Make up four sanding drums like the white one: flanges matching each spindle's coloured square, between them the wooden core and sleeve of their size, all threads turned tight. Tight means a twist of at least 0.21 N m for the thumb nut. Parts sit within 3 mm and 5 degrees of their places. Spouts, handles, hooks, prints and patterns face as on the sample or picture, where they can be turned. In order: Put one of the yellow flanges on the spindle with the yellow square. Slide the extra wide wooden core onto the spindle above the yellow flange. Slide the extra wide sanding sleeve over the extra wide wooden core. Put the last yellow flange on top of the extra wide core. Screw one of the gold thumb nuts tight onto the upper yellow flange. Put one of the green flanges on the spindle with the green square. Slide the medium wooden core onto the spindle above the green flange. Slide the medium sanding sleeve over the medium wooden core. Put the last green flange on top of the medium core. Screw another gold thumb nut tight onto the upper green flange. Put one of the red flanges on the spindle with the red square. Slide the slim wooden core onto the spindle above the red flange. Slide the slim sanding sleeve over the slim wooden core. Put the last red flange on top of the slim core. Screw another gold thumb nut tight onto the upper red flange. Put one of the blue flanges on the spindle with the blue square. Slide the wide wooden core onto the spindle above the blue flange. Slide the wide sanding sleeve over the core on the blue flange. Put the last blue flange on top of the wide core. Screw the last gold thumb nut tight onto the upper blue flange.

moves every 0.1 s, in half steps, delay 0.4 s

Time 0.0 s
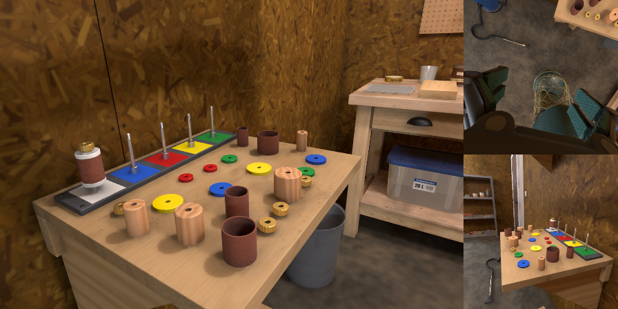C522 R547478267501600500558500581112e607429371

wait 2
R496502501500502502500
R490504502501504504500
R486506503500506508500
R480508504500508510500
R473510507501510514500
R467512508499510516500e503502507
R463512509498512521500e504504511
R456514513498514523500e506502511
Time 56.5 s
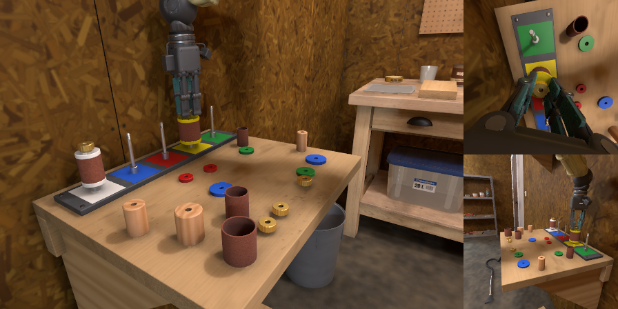C522 R469543434500600500542500409025e577438406

hold
hold
R502500498
R502502500500480500500
R500500500502446500500e510514522
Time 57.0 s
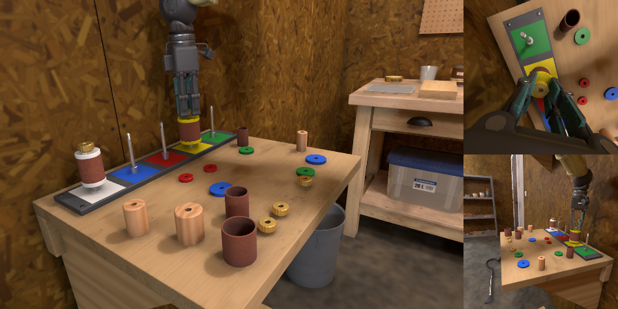C522 R469543434500600500535500406026e576437405

R500500500502416500500
R500500500500398500500
R500500500500390500500e518530539
R500498500500388500500
R500498500500388500500e515530534
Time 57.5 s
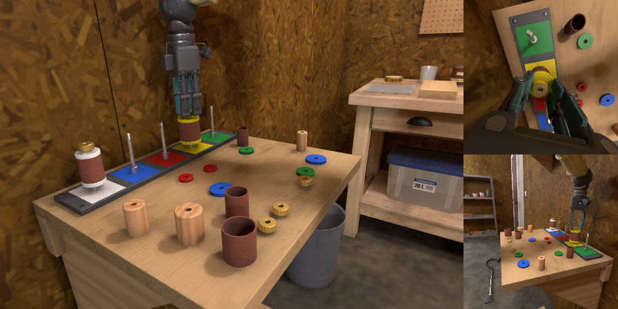C522 R469543434500600500551500414036e577438407

R498500498502390500500
R500500498502390500500e511528526
R499498496500388500500
R500498498500388500500e511530526
R500500498500392500500
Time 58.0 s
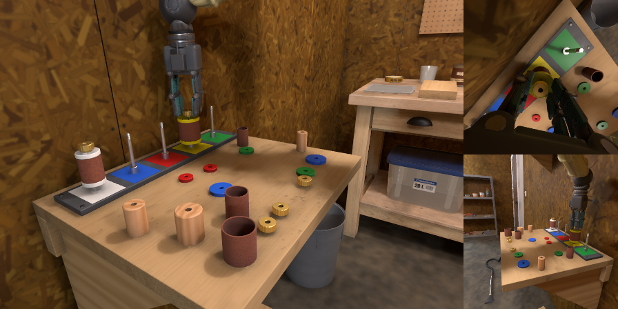C522 R469543435500600500600500496036e581445416

R500500498500394500500
R500500498502394500500e505524517
R499498496502394500500
R499498496500394500500
R501500496500392500500e507522515
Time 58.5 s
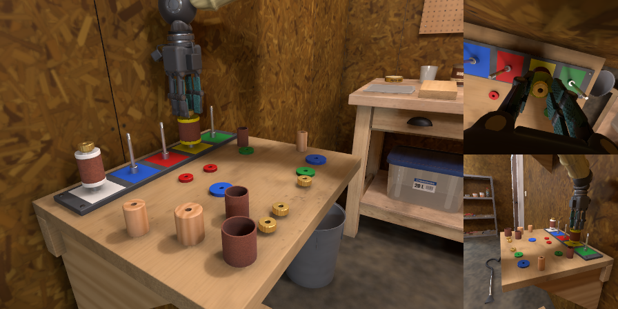C522 R468543435500600500555500583036e584452423

R502500498502394500500
R502498498502394500500e507520513
R502498498500394500500
R502500498500396500500e505522513
R502498498500402500500
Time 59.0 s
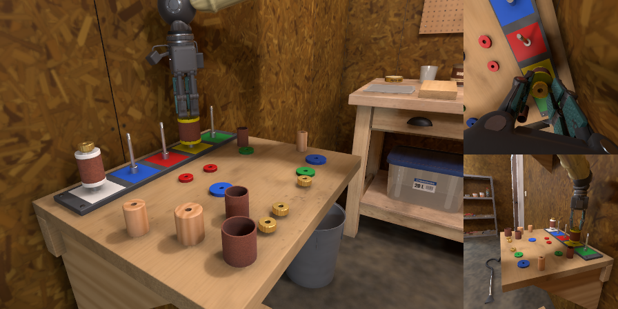C522 R468543434500600500470500595036e586458427

R502500498500416500500
R502500498500450500500
hold
hold
R500498498500500500481
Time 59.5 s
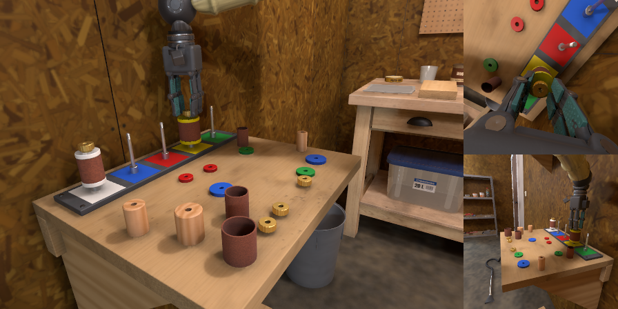C522 R468543434500600500402500520036e587463430

hold
hold
hold
R500498500500506500500
R500498500500536500500e500500500
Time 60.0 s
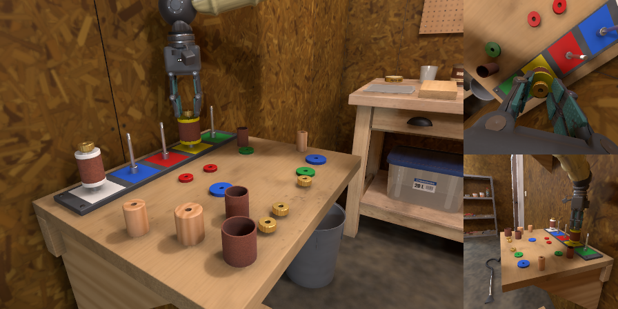C522 R469543434500600500400500498035e588464430

R498498498500568500500
R498498498500592500500
R498498498500602500500e496484491
R498498498502606500500
R498498500500606500500e496482489
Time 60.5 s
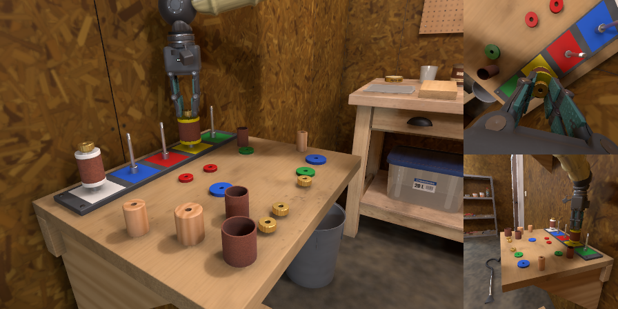C522 R469543434500600499400500508026e587464430

R498498500500606500500
R498498500500608500500e495480487
R498498500500608500500
R500498500500608500500e495478485
R500498500500606500500
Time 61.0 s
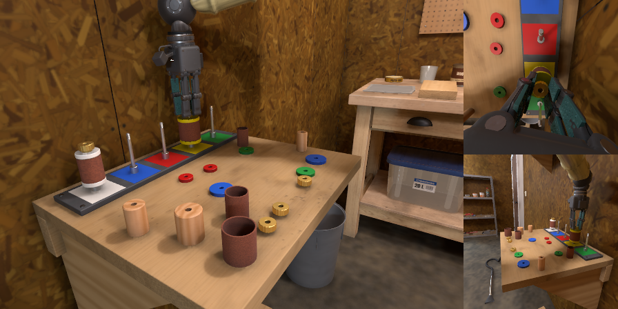C522 R468543434500600500446500584026e586459428

R500498500500606500500e493478483
R500498500500608500500
R500498500500610500500e492476479
R500498500500610500500
R500498498500612500500e491472475
